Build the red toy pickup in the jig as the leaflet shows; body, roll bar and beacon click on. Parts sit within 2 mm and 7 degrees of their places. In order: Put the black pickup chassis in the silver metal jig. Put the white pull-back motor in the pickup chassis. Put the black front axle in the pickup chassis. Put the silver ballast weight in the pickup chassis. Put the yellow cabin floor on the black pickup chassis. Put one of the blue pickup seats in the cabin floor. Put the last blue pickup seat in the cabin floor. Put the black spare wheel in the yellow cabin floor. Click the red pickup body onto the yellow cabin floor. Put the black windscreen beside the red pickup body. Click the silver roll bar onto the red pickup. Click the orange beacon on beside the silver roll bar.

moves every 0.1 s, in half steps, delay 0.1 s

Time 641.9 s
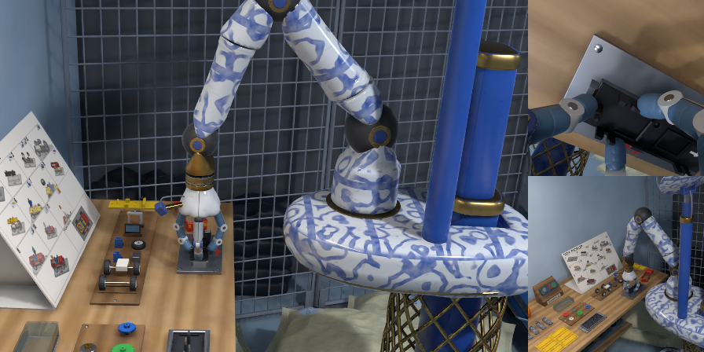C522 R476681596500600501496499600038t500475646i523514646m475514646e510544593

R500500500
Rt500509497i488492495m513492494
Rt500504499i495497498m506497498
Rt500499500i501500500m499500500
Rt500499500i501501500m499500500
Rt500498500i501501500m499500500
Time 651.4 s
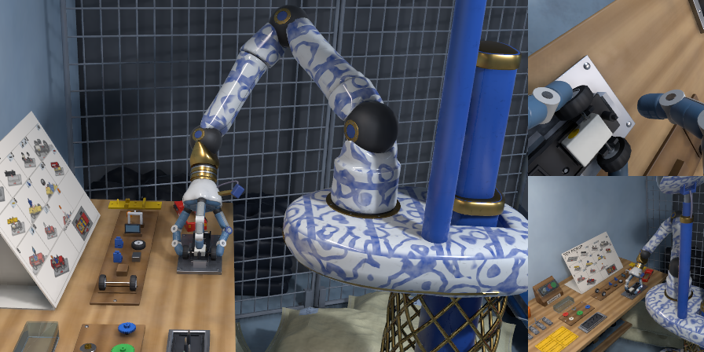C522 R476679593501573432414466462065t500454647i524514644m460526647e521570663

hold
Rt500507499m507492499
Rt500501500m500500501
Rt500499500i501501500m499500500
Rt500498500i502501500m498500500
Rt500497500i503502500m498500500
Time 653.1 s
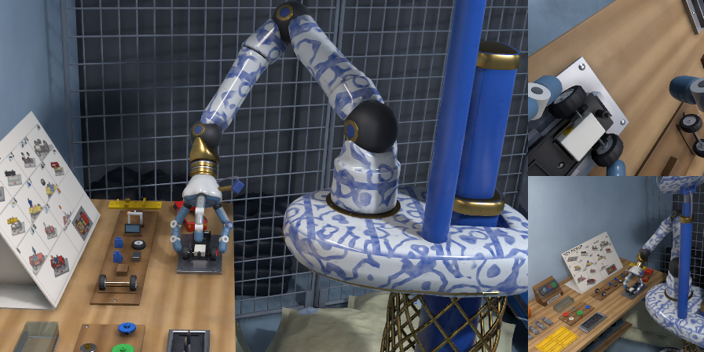C522 R476675593501573432414466462093t500445647i547527647m453527647e522568663

R452440454497498500500t500498500i503502500m498501500
R424464431
R406486415497498500500t500498500i502501500
R399496410497498503500
R403502412497498503500
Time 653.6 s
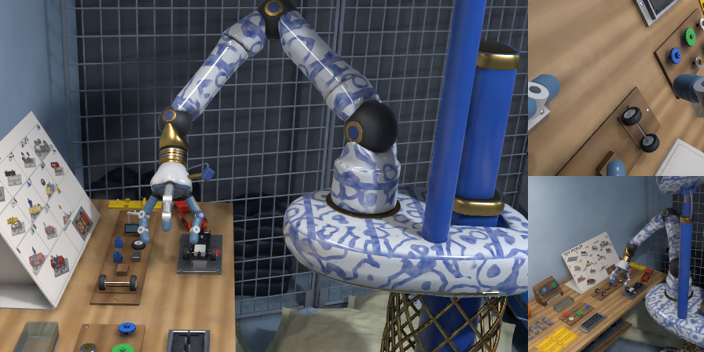C522 R458664577502573431415466461097t500444647i549528647m451528647e513564652

R404512416497500503500
R423522432
R455534460
R481530484
R493518495500500503500
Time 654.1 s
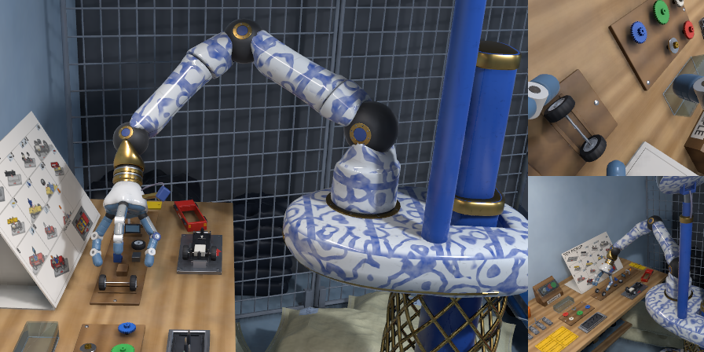C522 R440669561503571430415465461097t500443647i549528647m451528647e495575639

hold
hold
hold
R496512501
R491526502
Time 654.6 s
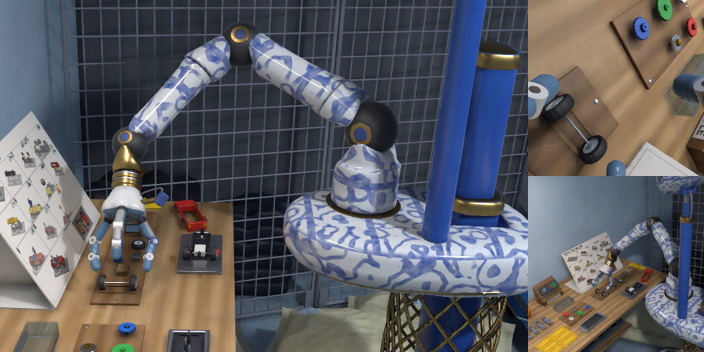C522 R439671560502571430415464461097t500443647i549528647m451528647e494577639

R489534502499500498500
R490532501
R494526500
R497518500
R500512500
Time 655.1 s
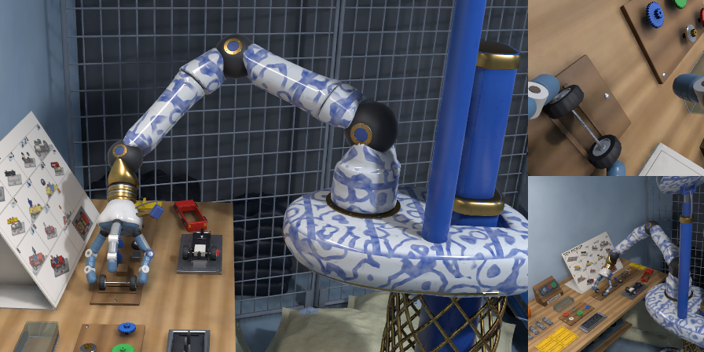C522 R437678560503571430415464461097t500443647i549528647m451528647e491583638

R500506500t500503500i498499500m502499500
Rt500509500i493496500m506496500
Rt500512500i490494500m510494500
R501500502i490494500m510494500
Ri490494500m506497500
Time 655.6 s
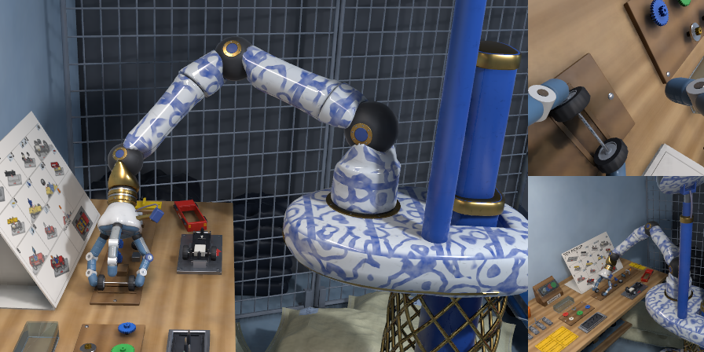C522 R437680560502571430415464461082t500452647i542524647m457525647e491585638

Rt500502499i498499499m502497499
Rt500507499i495497499m507493499
Rt500511498i491495498m513490497
R500498500t500512498m514489497
R500488500t500515498i490494498m516487497
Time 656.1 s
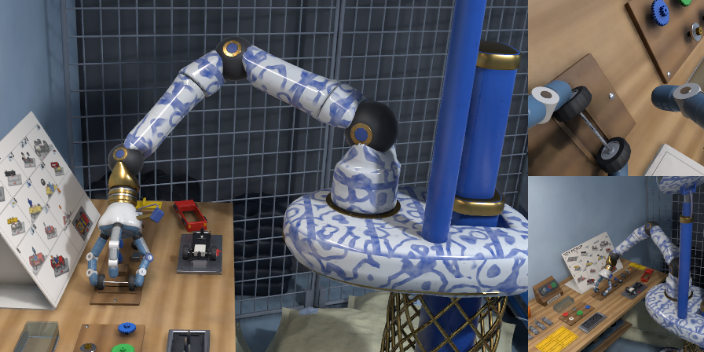C522 R437680561502571430415464461072t500453646i532518645m460526647e491585638

R500472500m513485497
R500446500
R507430505m512483497
R526436533
R549454566m511482497
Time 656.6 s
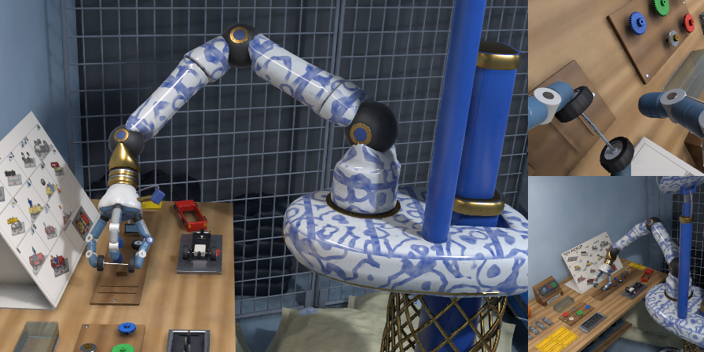C522 R438668562502571430415464461065t500455647i525514644m462528646e494577638

R564474590499502498500
R571488597
R572498602
R572502602500500500500
R573502601
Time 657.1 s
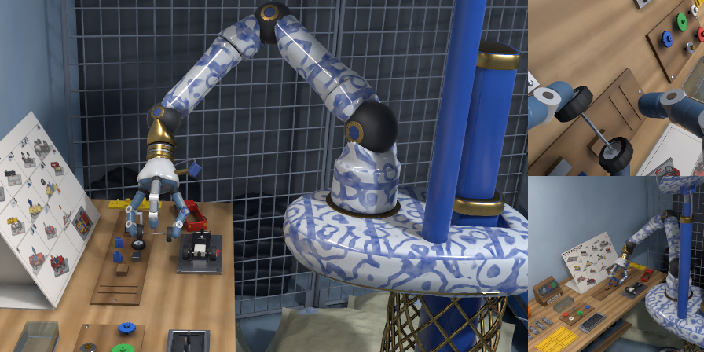C522 R455663586501571430415464463065t500454647i524514644m461527646e511567653

R573504601m511481497
R569508599500500497500
R565516591
R549530566
R528542539500500500500
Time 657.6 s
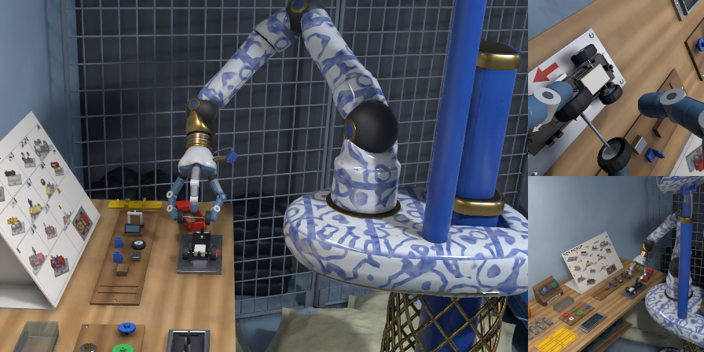C522 R473666611500571430414464464065t500454647i524514644m460526647e530563664

R510544515
R502536506
R500520500
R500508500
hold
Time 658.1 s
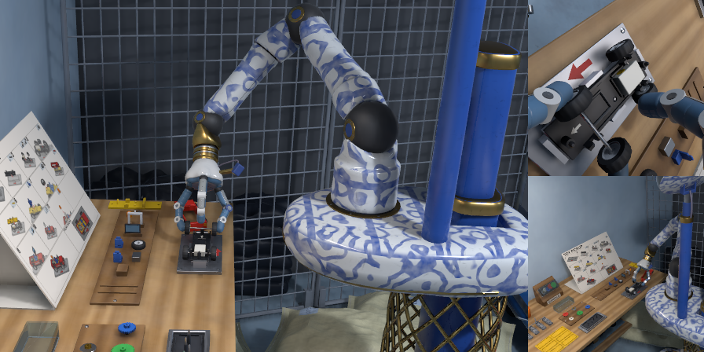C522 R475674614500571430414464464065t500454647i524514644m460526647e530569669

hold
R501502502502500499500m511482497
R501504502500500497500
R500506503500500497500
R500506503500500497500
R501506502
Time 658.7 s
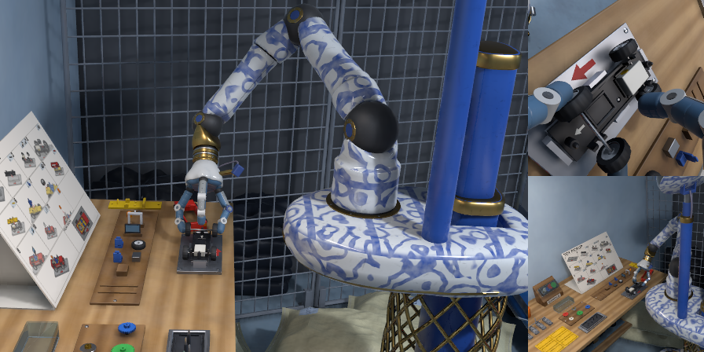C522 R475675614501571430414465463066t500454647i524514644m459525647e529570668

R501504502
R501504502
R500506500
R500508500
R500508500
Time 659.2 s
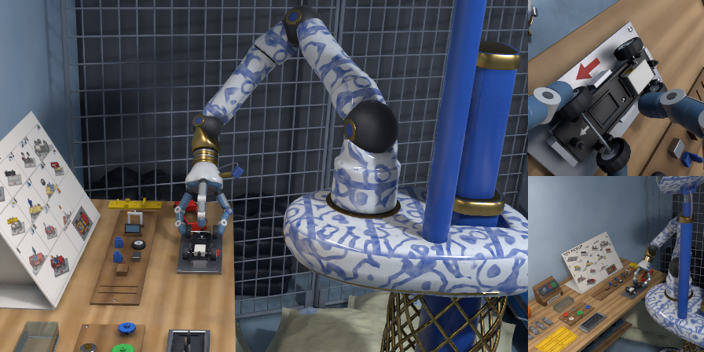C522 R476677614501571430413466463066t500454647i524514644m459525647e529571669

R500506500
R500506500
R500506500
R500506500
R500504500
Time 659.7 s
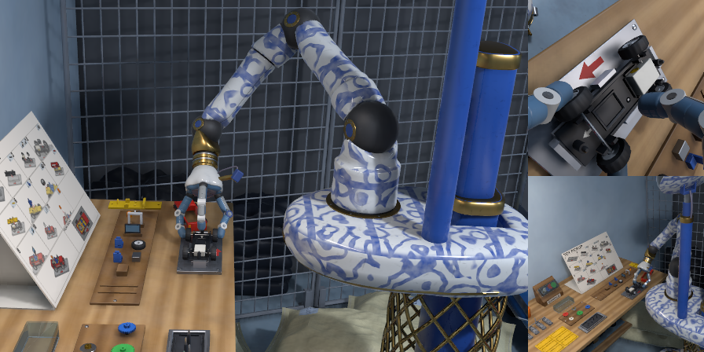C522 R476679614502571430413466463066t500454647i524514644m459525647e528572669

hold
hold
R500500500
hold
hold
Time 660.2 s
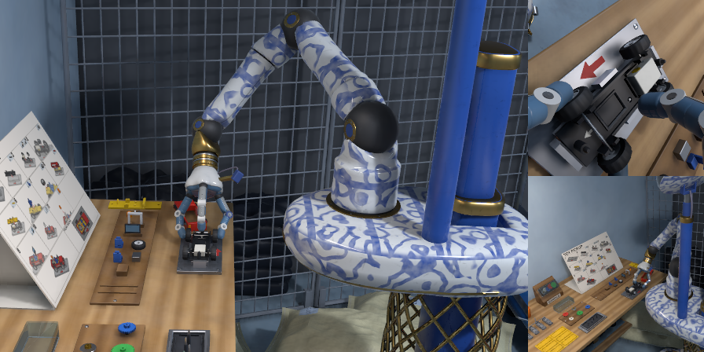C522 R476679614501571430413466463065t500454647i524514644m459526647e528572669

hold
R500500500
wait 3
Rt500510498m509488498
Rt500503500m502496500
Rt500499500i501500500m499500500
Rt500498500i502501500m499500500
Rt500498500m498500500
Rt500498500i503502500m498500500
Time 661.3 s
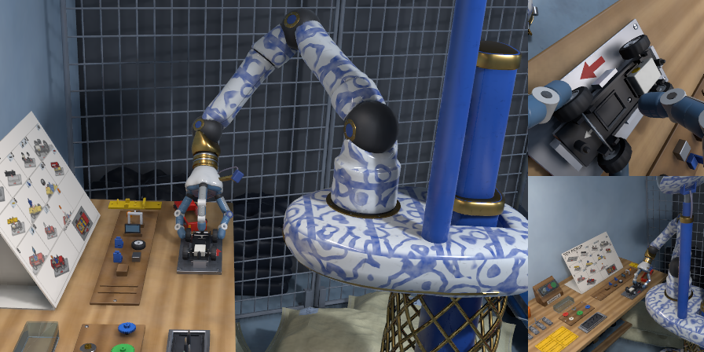C522 R476679614501571430413466463067t500453647i525514644m458527647e528572669

Rt500494500i508505501m494502500
Rt500491500i517510502m490503500
Rt500494500i518511502m493502500
Rt500498500m497500500
Rt500501500i507505501m502499500
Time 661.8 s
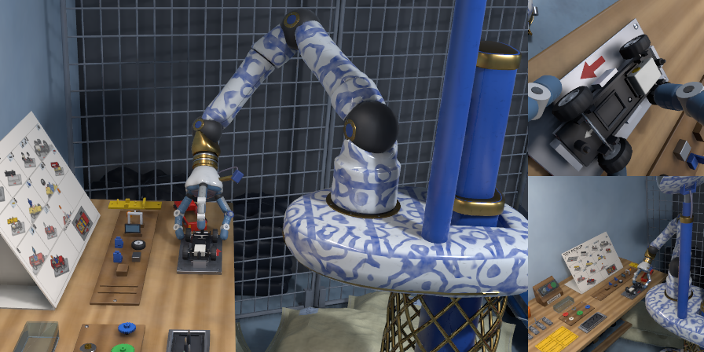C522 R476679614501571430413466463090t500444647i539522646m450530647e528572669

Rm503498500
R500496500
R500482500i501500500
R500462500
R502440499
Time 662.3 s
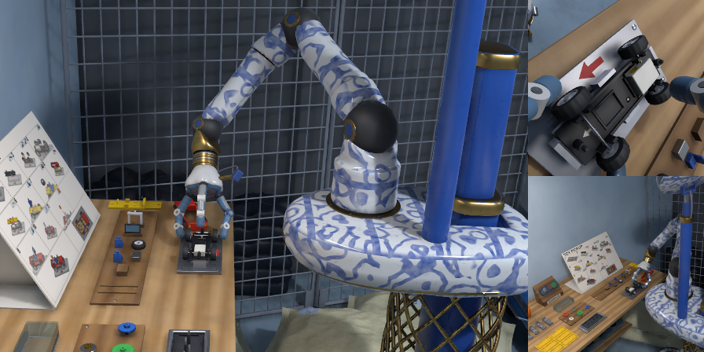C522 R476677614501571430413466463094t500445647i546527647m452528647e528571669

R497428497503504495500t500503500i497498500m502498500
R482444489510522478500t500508500i492496500m507496500
R469470479517540464500t500511500i490494500m510494500
R461492476521550460500t500511500i490494500m510494500
R459504474523554459500t500512500i490494500m510494500
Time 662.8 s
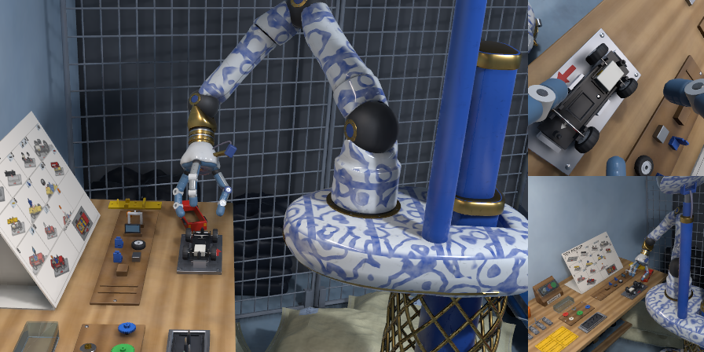C522 R472664613502576435405481475081t500452647i541524647m457525647e528557659

R458510476523556462500t500512500i489494500m511494500
R459514477524556464500t500512500i489494500m511494500
R459514477524558466500t500512500i489494500m511494500
R461512476525560471500t500503499i497498499m503498499
R461512476525562473500t500507498i492495497m508495497
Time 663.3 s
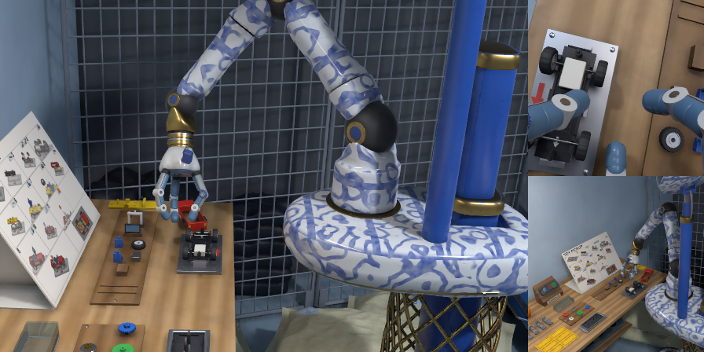C522 R462667607502588452405516525045t500470647i526515647m473516647e515551640

R461512476525562473500t500503500i498498500m504498500
R461514476524564476500t500504499i496498499m505497499
R461514476524564479500t500506499i493496498m507496498
R461514476524566482500t500500501i500500501m501500500
R461514476524566485500t500503499i496498499m504498499
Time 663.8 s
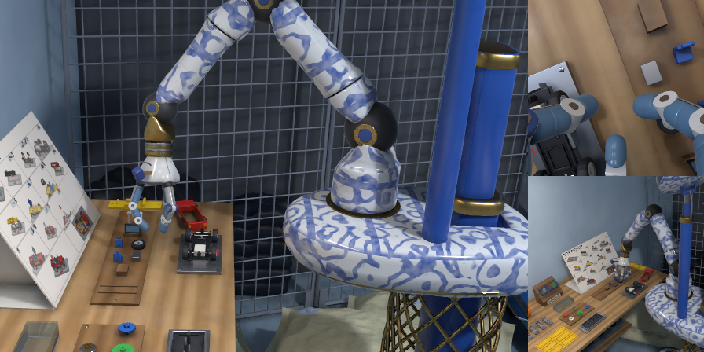C522 R451671601501596471440524576030t500476645i520511645m480512645e506550620

R464514476522564489500t500497501i504502502m497502502
R468512478520558493500i503502501
R476510484516544494500
R484506490510528497500
R492504497507514499500
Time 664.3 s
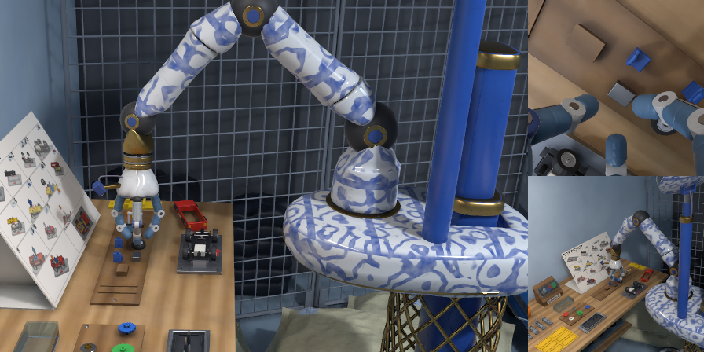C522 R442675596500599489489511599032t500476646i521512646m479512646e500554601

R497500500m499500500
hold
hold
hold
R500502500
R501516502
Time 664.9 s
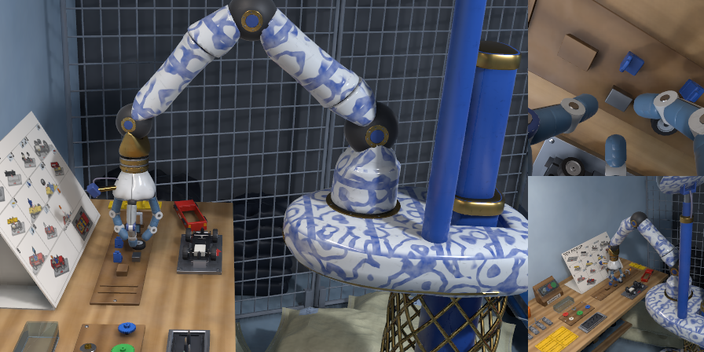C522 R441675596500600492495508600034t500475646i521512646m478512646e499554598

R504530502
R504538502499500498500
R503538503
R501530502
R502520499
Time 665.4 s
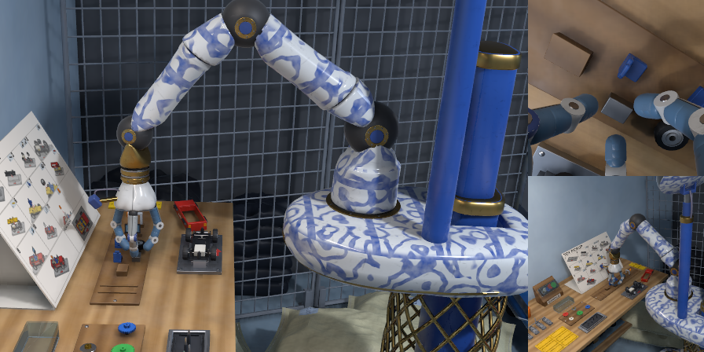C522 R442682596501600491496509600034t500475646i522512646m478512646e496558599

R502510499
R500506500t500502500i498499500m502499500
Rt500508500i493496500m507496500
R500502500t500502500i499499500m502499500
Rt500504499i494497498m506497498
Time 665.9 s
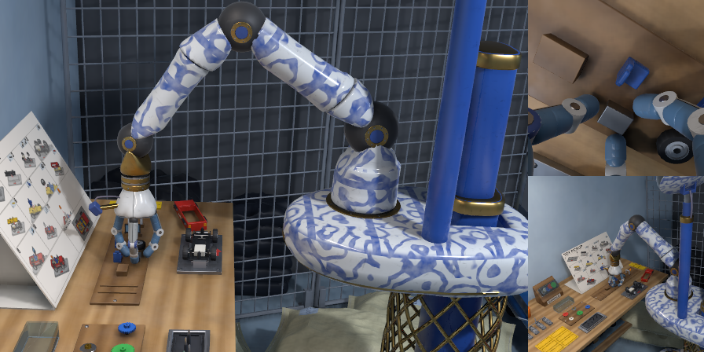C522 R442685596500600491495509600030t500478646i520511646m480511647e494560599

Rt500507497i490494495m510494495
Rt500509497i488493495m512494495
Ri491495496
hold
R500496500
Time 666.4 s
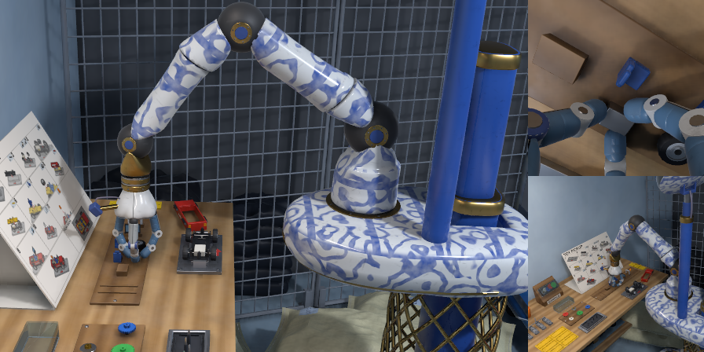C522 R442686596500600491495509600017t500483645i515507645m485508645e494560599

R500486500
R501470502
R503446500500498500500
R503428500500492500500
R512436505501470502500i491498497
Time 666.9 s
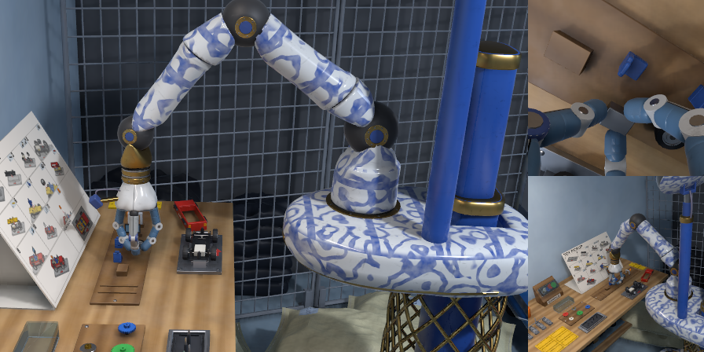C522 R442680596500600491495509599017t500483645i515507645m485508645e497556598

R522458510504444505500
R527478513504430505500
R527490513504428505500
R527498513501428504500
R527500513501426504500
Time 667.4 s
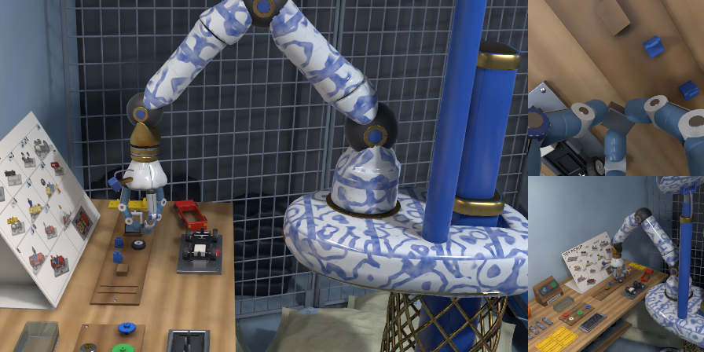C522 R447669598500600494449505586017t500484645i515508645m485508645e505548602

R529500515503426503500
R529498515504426502500
R527498513503426503500t500504498i490497495
R527500513503428503500
R527500513504428502500e515492527
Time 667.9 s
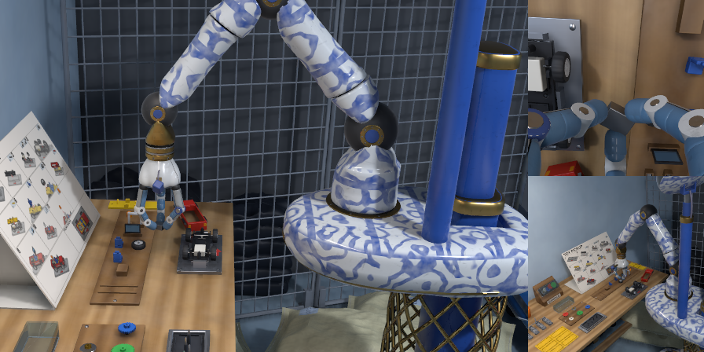C522 R454669602500600496406501535017t500484645i514508645m485508645e509545608

R529500512504426502500
R527500513503426500500
R527498513503428500500i491497496m511497495
R527498513503428500500
R530500514504426499500
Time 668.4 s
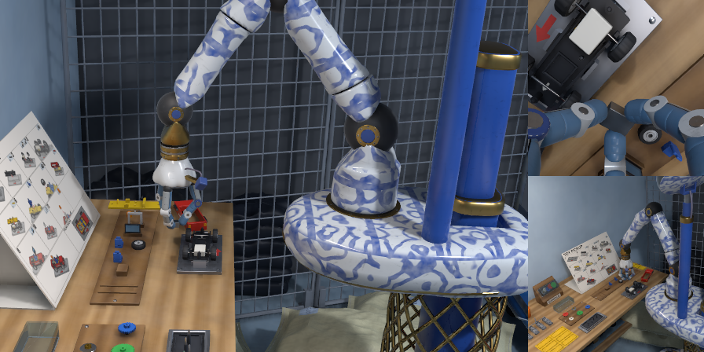C522 R462669606500600499405499468017t500484645i514508645m485508645e513542614

R527500513504426499500
R527500513503426497500
R529500515503428497500
R529500515503428497500
R527504513503428497500
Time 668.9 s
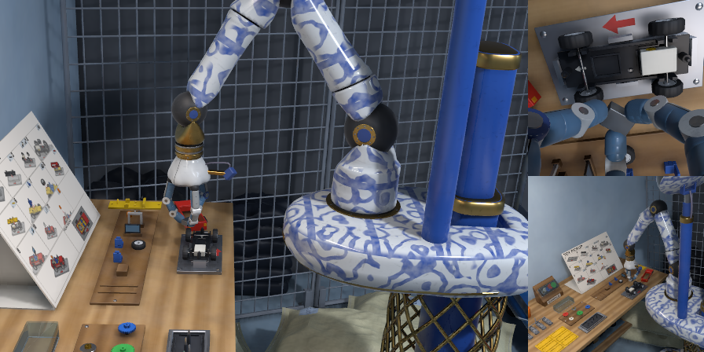C522 R469669609500600502446502416017t500484645i514508645m485508645e517541619

R526510512503430497500
R521524509503444497500i490498496
R514536507503462497500
R507540505502480499500
R503534503
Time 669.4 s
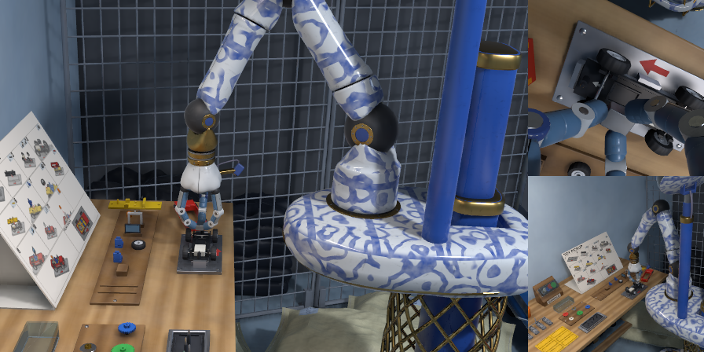C522 R475674612500600504498504400017t500484645i514509645m485508645e517542623

R500520500m511497495
Rt500503499
hold
hold
R502500496500498500500
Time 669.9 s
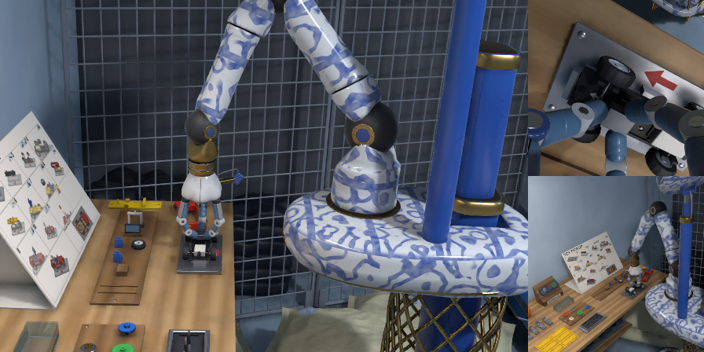C522 R475679612500600505501505400017t500484645i514509645m485508645e513544623

R501502492503496500500
hold
R500504497m512497495
R500504500
R500504500
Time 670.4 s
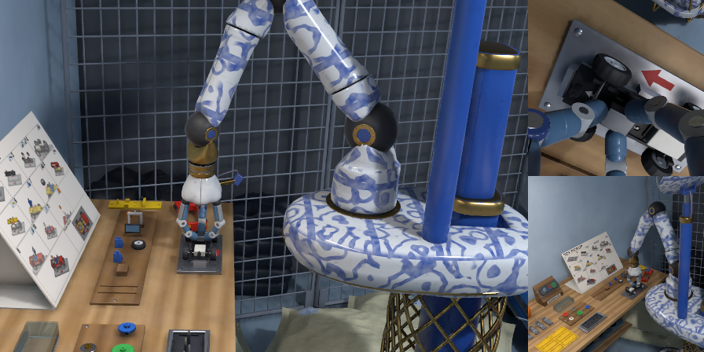C522 R475679611500600506503506400017t500484645i514509645m485508645e513545621

R500504500i490497495
R500506500
R500506500
Rm511497495
R501504502
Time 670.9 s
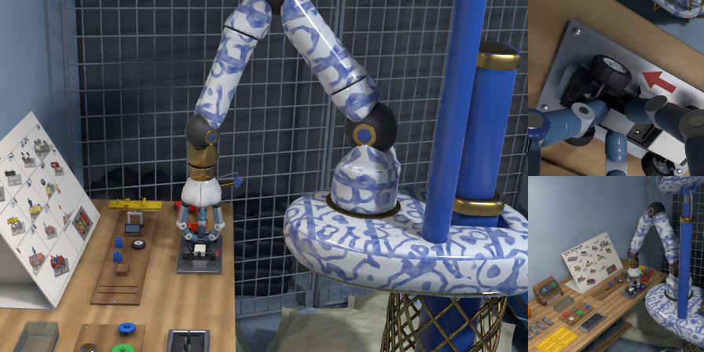C522 R475681611499600506503506400017t500484645i515508645m485508645e512545621

hold
hold
R500500500
Ri490498496
hold
hold
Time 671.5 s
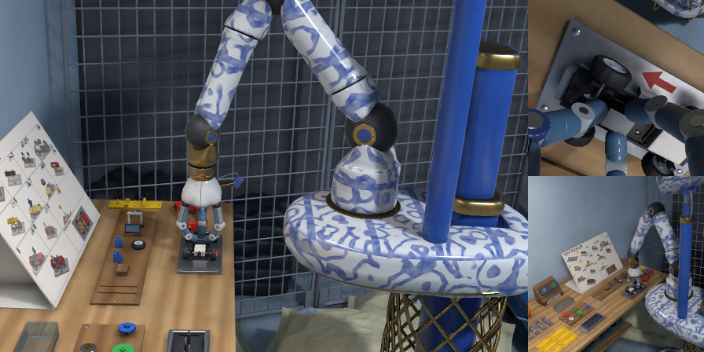C522 R475681611500600506503506400017t500484645i515508645m485508645e512545621

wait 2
Rm511498496
Rt500502499i489497496
Ri492498497m508498497
R500500500t500501500i498499499m502499499
Rt500499500i501500500m499500500
Ri501501500m499501500
Rt500498500i502501500m499501500
hold
R500496500i501501500
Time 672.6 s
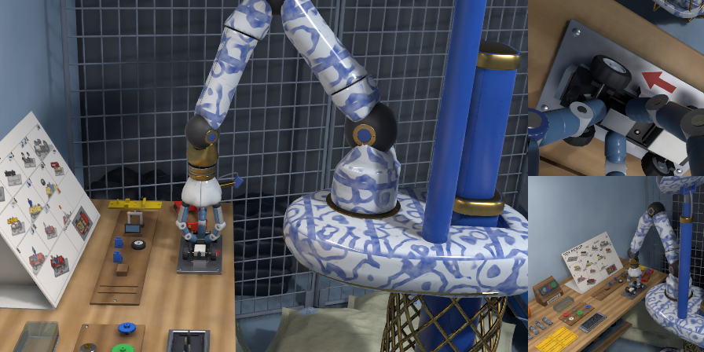C522 R475681611500600506503506400021t500482645i516509645m484509646e512545621

R500482500i501501500
R501462502500502500500t500497500i502502500m498502500
R498438504498508501500t500490501i508505501m492505501
R494430508498522501500t500484501i513508501m486508501
R483448517497544503500t500485501i512507501m487507501
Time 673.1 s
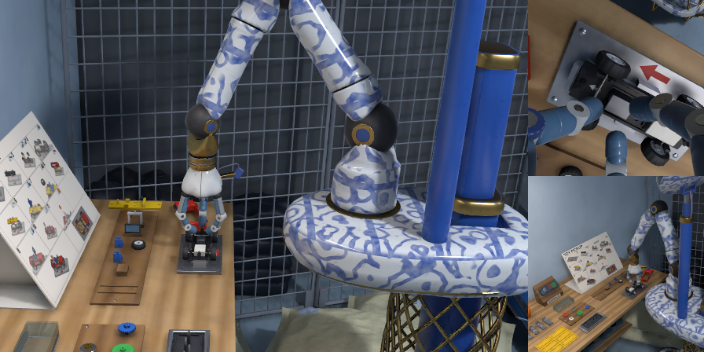C522 R475673611499600506500506400028t500478646i519511645m482511646e518541622

R472472526498564504500i509505500
R469488532498574504500
R469496532498576507500i502501500m498501500
R469498532498574507500
R468498533497574505500
